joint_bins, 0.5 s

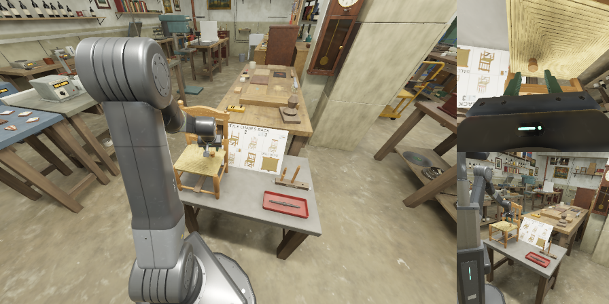R joints 43 31 96 2 28 -3, 402 -408 281, 31 -28 -91, 66 75 0, 48. Torso joints 407. Base. Head -43 42. Camera -108 -58 816, 54 -50 -67, -68 -73 0

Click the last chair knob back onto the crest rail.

127 151 122 124 113 132 111 128 128 128 128 128 128
